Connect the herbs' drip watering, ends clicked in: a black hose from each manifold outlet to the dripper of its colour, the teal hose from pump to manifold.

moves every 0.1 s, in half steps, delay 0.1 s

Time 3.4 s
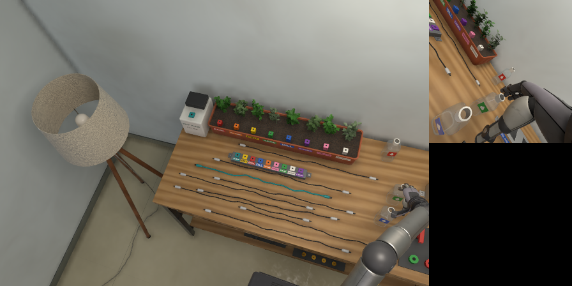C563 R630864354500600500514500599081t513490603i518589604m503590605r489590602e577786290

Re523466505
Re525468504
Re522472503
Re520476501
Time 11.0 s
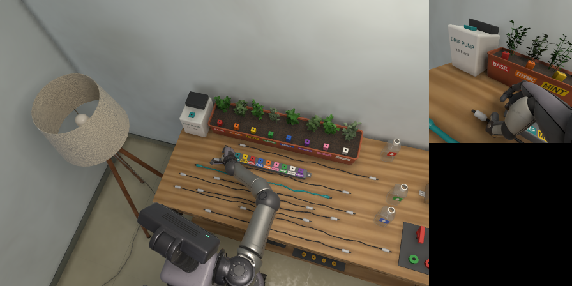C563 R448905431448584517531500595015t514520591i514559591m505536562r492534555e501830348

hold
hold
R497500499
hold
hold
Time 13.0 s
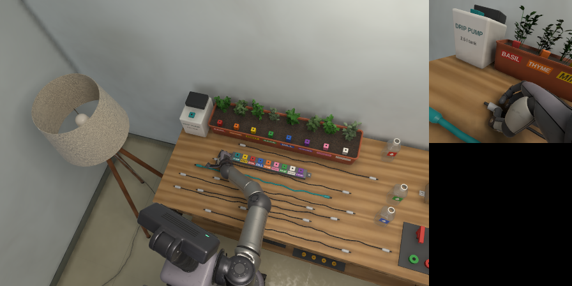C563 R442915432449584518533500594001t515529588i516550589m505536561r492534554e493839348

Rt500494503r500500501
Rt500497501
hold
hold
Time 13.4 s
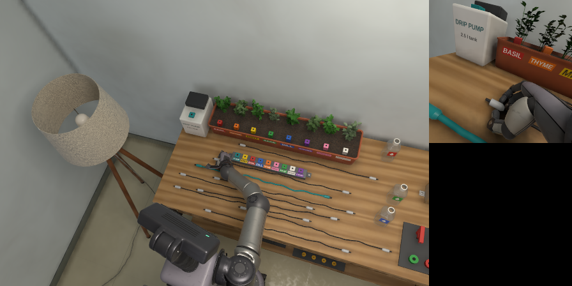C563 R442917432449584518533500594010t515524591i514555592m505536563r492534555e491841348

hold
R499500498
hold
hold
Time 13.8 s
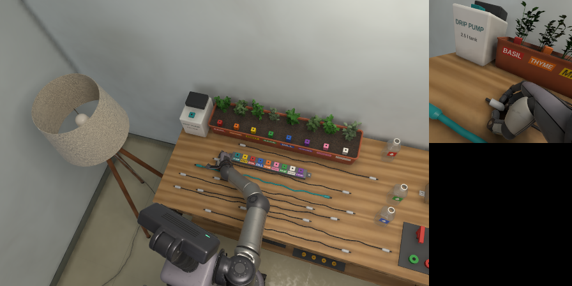C563 R442917432449584518533500594010t515524591i514555592m505536563r492534555e491841348

Rt500504500i501496500
Rt500505500i501495500
hold
Ri500495500
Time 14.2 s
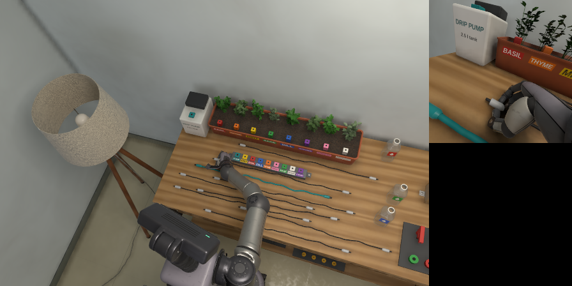C563 R442917432449584518533500594005t515527591i515552592m505536563r492534555e491841348

Ri500497500
Rt500503497i501495497m500500499r500500499
Rt501510495i502489494m500500497r500500497
Rt501509496i502490495
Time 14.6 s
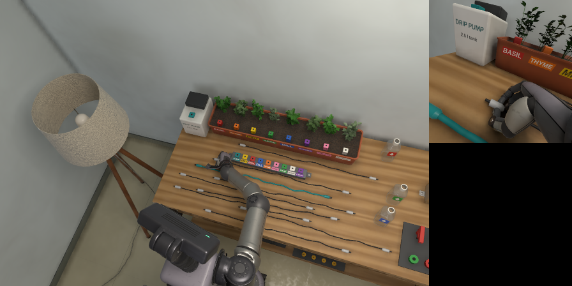C563 R442917432449584518533500594002t515528590i515550591m505536562r492534555e491841348

Rt500506497i501493497m500500497
Ri501493497m500500497r500500498
R500494500r500500498
R502470499499500498500m500500497r500500498
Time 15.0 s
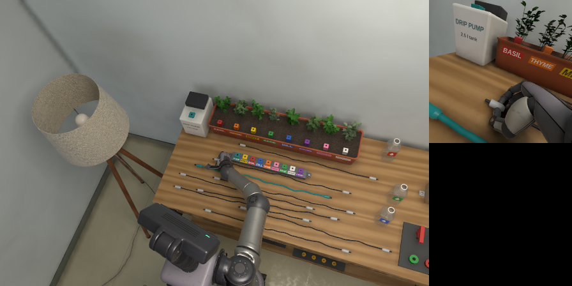C563 R442917432449584518533500594002t514528590i515548591m505536558r492534552e491841348

R511442498499500494500
R529424494498496480500m500500497r500500498e537426508
R551422488497494467500
R569430482493492457500t501508497i501492496r500501498
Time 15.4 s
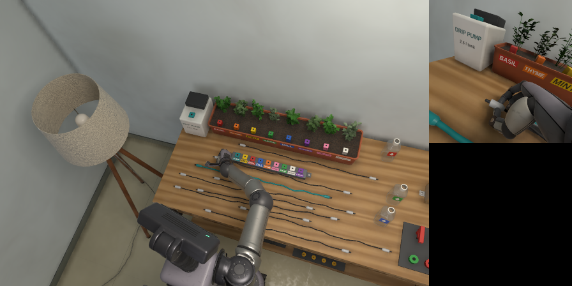C563 R445908431454587517533499595002t514528590i515548591m505536555r492534550e494835349

R578440479493492453500m500501499
R583452478492492451500t501509496i502491495r500501499
R585460479492492451500t501511495i502490494m500501499r500501499
R588468480492492451500t501510496i502491495m500501499
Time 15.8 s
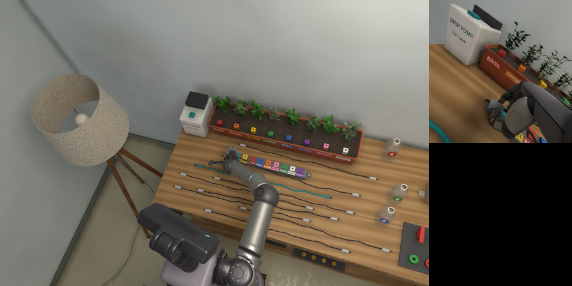C563 R459899428478597512527495596002t514528590i515548591m505537554r492535548e500820349

R590476479492492451500t501506497i501493497r500501499
R592482478492492451500e513460490
R592486478492492451500
R593488477492492451500t501507497
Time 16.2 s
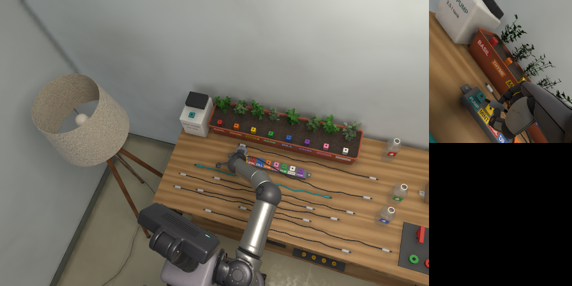C563 R475896424505600507521492597003t514528590i515548592m505538553r492536547e502810348

R593488477492492451500
R593490477492492451500
R593490477493492450500
R593490477493494450500
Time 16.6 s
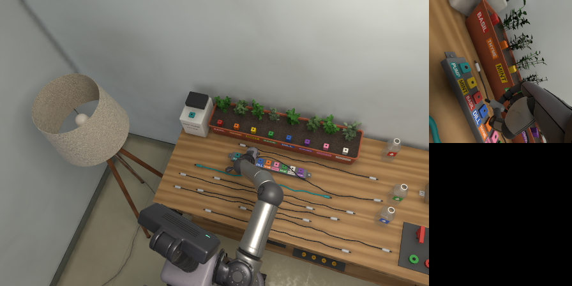C563 R491894420532595503514492599003t515528590i515548592m505538553r492536547e503805346

R593490477493494450500
R593490477492492451500e505494497
R593492477492492451500
R595494476492492451500
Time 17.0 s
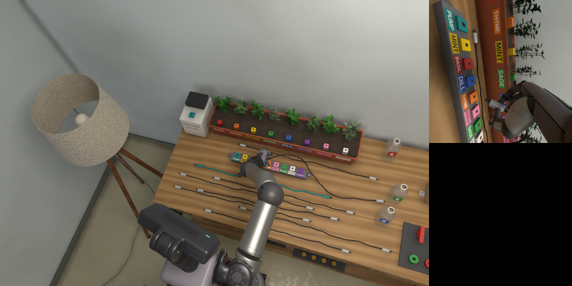C563 R508892417557582501508493599003t515528590i515548592m505538553r492536547e503802346

R595494476492492451500
R595494476492492451500
R595496476492492451500
R596504477494494455500
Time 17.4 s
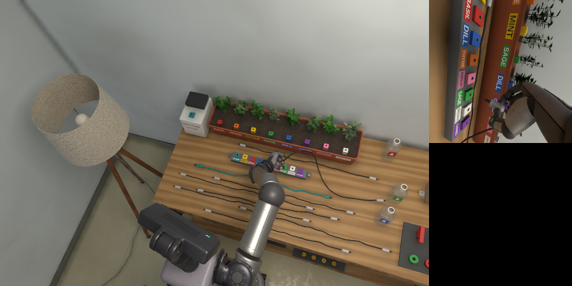C563 R525891413577564501502497600003t515528590i515548592m505538553r492536547e504802345

R594516478495494461500
R579530483498496473500
R560538487
R535532493
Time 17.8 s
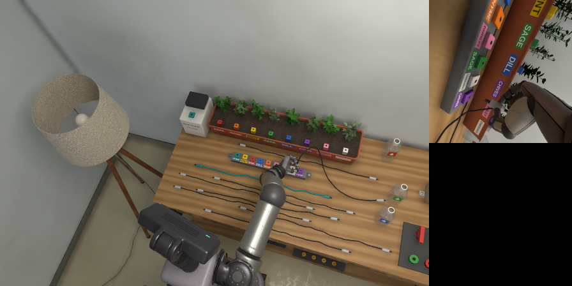C563 R540894409588547502498500600003t515528590i515548592m505538553r492536547e505807346

R519518496499500498500
hold
hold
hold
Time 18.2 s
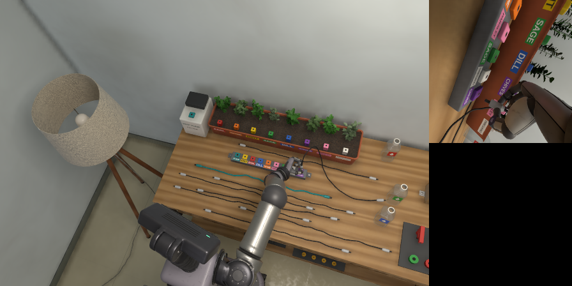C563 R544897409589546502498500600003t515528590i515548592m505538553r492536547e506811346

hold
hold
R497498499
hold
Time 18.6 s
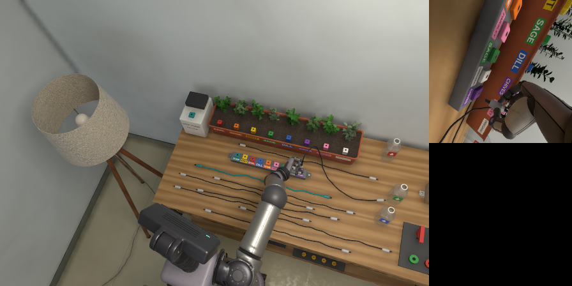C563 R544897409589546502498500600003t515528590i515548592m505538553r492536547e506811346

R497500499501500502500
R497504499504500507500
R498510501506500510500e515508493
R498516501508500509500e516516492
R498520501
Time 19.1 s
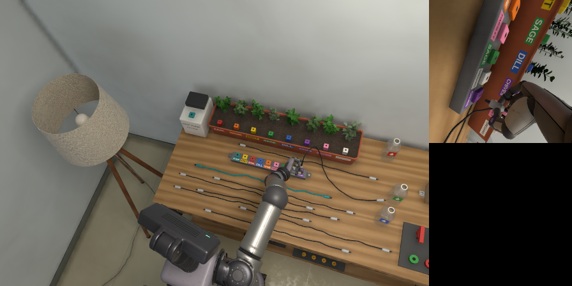C563 R544898409587549502498498600003t515528590i515548592m505538553r492536547e507812345

R497520499
R497514499501500502500
R497510499
R497508499
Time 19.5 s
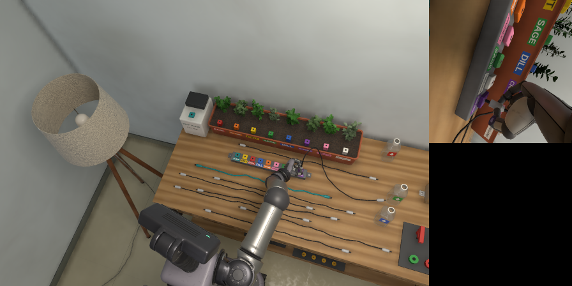C563 R544902409586550503498496600003t514528590i515548592m505538553r492536547e508815345

R497508499
R497508499t501508497i502492495
Rt502510496i502490494
R499506498t502511495i502489493
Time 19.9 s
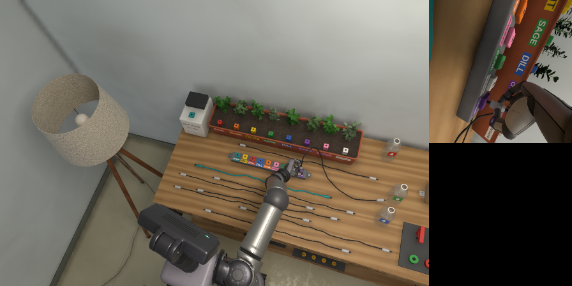C563 R544902409586551503498496600002t513528590i516548591m505538553r492536547e508816345

Rt503514494i502487493
Rt503515493i502486492
Rt503516492i501485491
hold
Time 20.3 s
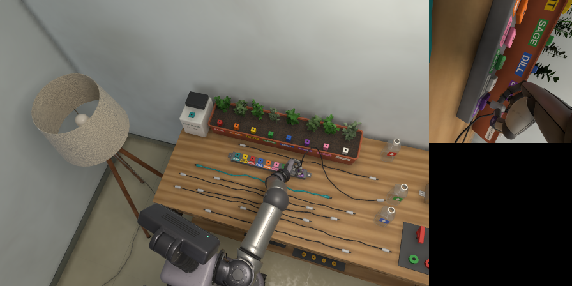C563 R544903410586551504498496600002t513528590i517548591m505538553r492536547e508816345

R500506496499500498500t505521487i504480486
R500510493t505524484i504478483
R501514490500500496500
R502518487500500496500t506524484i505478483
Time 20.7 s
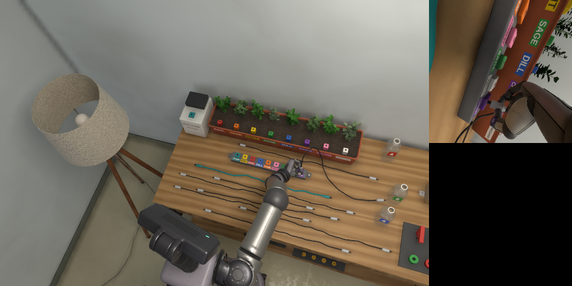C563 R544903409587550504498496600001t512529590i516548591m505538553r492536547e508816345

R501520486499500494500
R501524486
R502528487
R502530487
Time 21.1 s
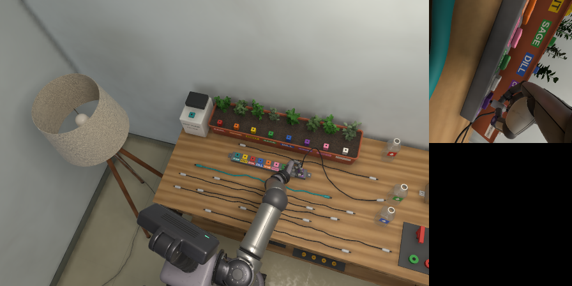C563 R544904409588547504498495600000t512530589i515548591m505538553r492536547e507818346

R502534487
R503532489
R502530487
R502530487496500500500
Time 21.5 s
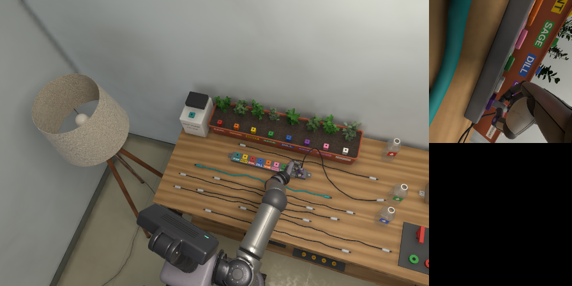C563 R544905408588547504498494600000t511531589i515549592m505538553r492536547e507820346

hold
hold
hold
R499516491t505512494i503485492
R499506494t500501500i500498500
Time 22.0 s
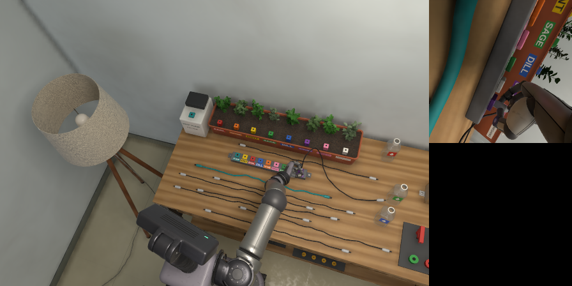C563 R544906408588547504498494600000t510532588i515550592m505538553r492536547e507821346

R498500497t500498500i500501500
R495490499t500497500i500501499
R477472500t500496500i500501499
R450456498501500502500t501492501i500505499m500499502r500499502
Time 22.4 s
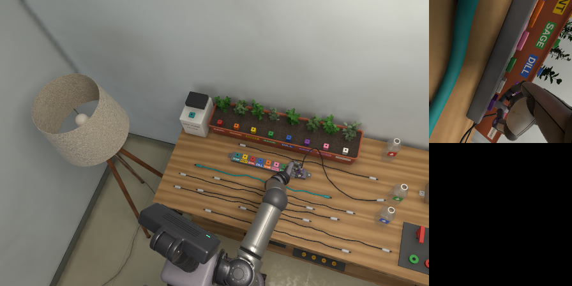C563 R544906408588548503498496600004t509529588i515553592m505538553r492536547e507819346

R422448495503502512500t502491502i499508499m500499505r500499504
R408448495503504524500t503494502i499506500r500499504
R406456496504504537500t503497501i499502500m500500505r500499505
R409464496503506545500m500500505r500499504e513442483
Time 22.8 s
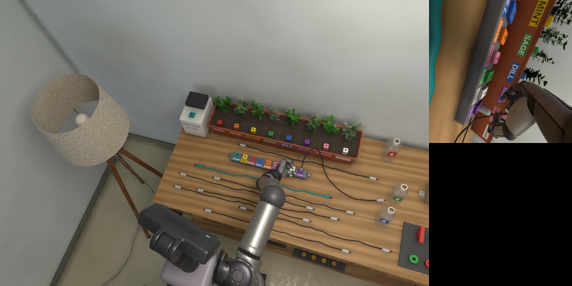C563 R532898408584555503500495600015t512521590i514560592m505537557r492535551e505811346

R413470494506506548500i500499500r500499504e521456480
R415472495507506550500t501499501m500500503
R415474495507506550500
R415476495507508550500t501500500
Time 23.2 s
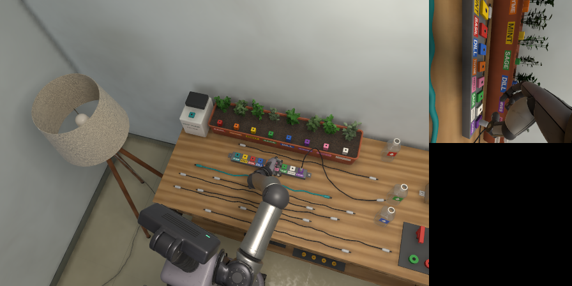C563 R517894407566575503505492600015t513520590i514559592m505537562r492534555e507802343

R415480495507508550500
R416484497507506550500
R415488495507506550500
R417492494507506550500
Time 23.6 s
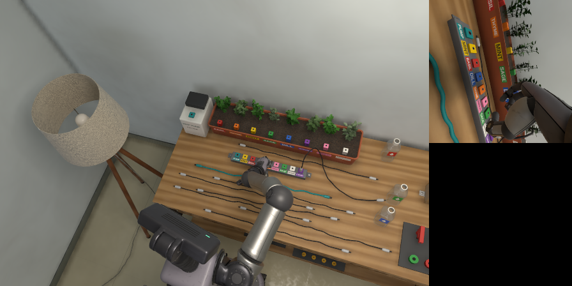C563 R502892407542591504512490599015t514520590i514559592m505537562r492534555e510798340

R417494494507506550500e527512486
R417498494505506551500
R417502494505506551500
R416506492507506550500
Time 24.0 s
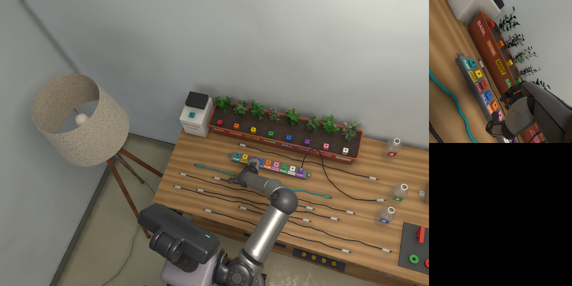C563 R488891406515599506518491598015t514520590i514559592m505537562r492534555e514799338

R416508492507506550500
R416512492507506550500
R418514491507508550500
R418516491507508550500e520566495
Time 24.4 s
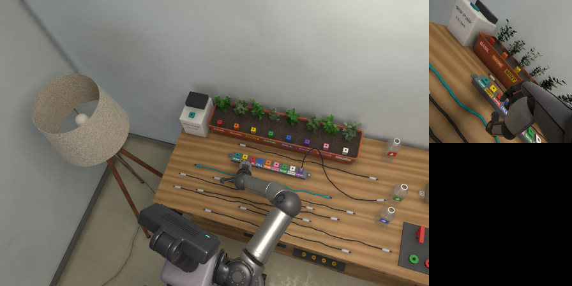C563 R473893405487599510524493597015t514520590i514559592m505537562r492534555e517805337

R418516491507506550500e521574492
R416520492507506550500
R418534496506506545500
R422552498504506537500
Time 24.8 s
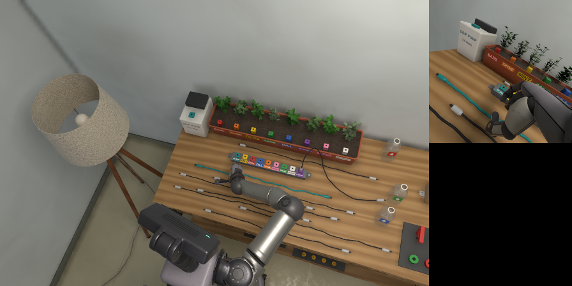C563 R459896404460591514529497596015t514520590i514559592m505537562r492534555e520816337

R437564500503502524500
R455564503503502512500
R474548504
R488526503501500502500
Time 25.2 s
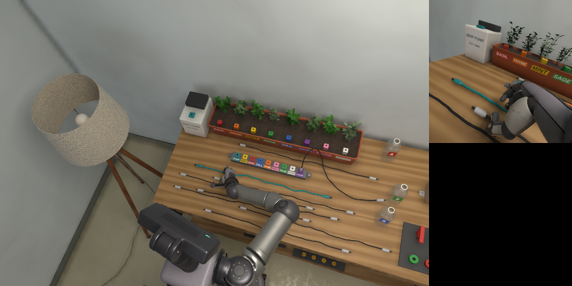C563 R448905405449584517531500595015t514520590i514559592m505537562r492534555e517830338

hold
R497502499
hold
hold
hold
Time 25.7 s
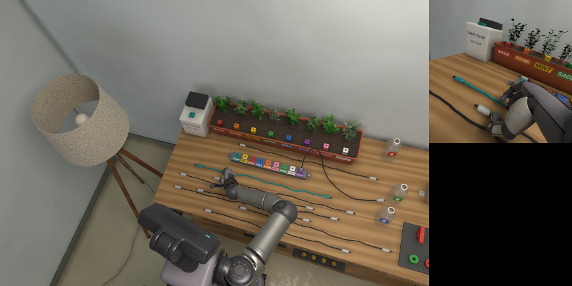C563 R448908405448584517531500595015t514520590i514559592m505537562r492534555e516833338

R487512501t500502500i500497499
R474526504500502500500t501510497i502490496m500500498r500500499
R466538506t500504499i500496499m501500500r499500500
R467540508t501511496i502490496m500500498r500500498
R478536506t500498501i500500501m500500501r500500501
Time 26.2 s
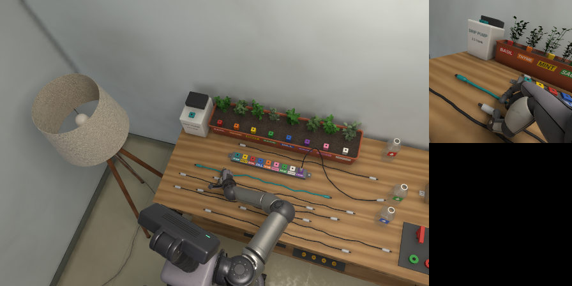C563 R445911406448584517531500595005t515526589i515552589m505537561r492534555e513836340

R488530503t500496502i499504502
R495520499
Re500514496
hold
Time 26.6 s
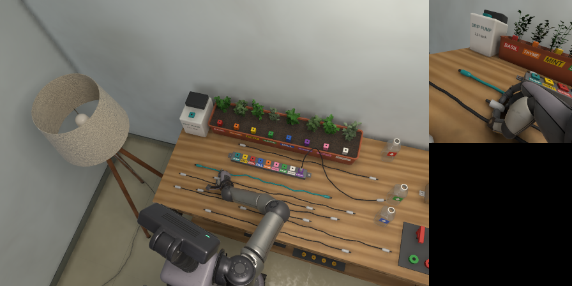C563 R442917407448584517531500595008t515525590i515554591m505537562r492534556e509840341

hold
Rt499498501
hold
Rt499499501i500499500
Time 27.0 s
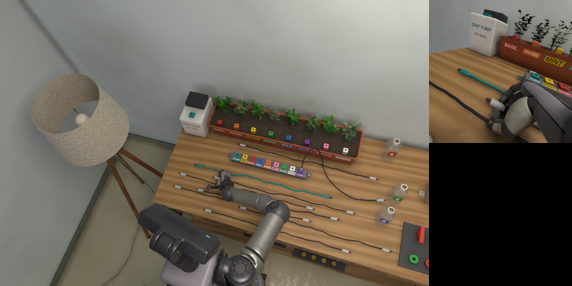C563 R442917407448584517531500595009t515525590i514555591m505537562r492534556e509841340

Rt500504500i501495500
hold
Ri501495500
Ri500495500
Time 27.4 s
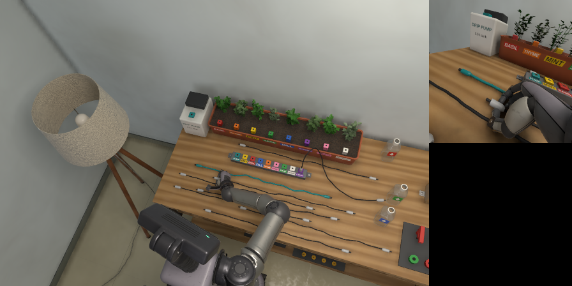C563 R442917406448584517531500595005t515526590i515551592m505537562r492534556e509841340

Ri500495500
Rt499502499i500497499
Rt500509496i502491495m500500498r500500498
Rt501516492i503486491m500500497
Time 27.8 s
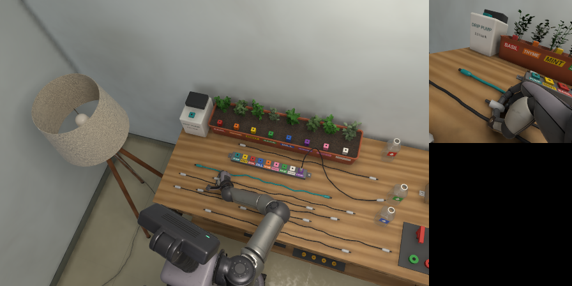C563 R442917406448584517531500595003t515527590i515549592m505537562r492534556e509841340

Rt501516491i503485490r500500497
Ri503486491m500500497
R503482501501500497500r500500498
R505454501500500493500m500500497r500500498
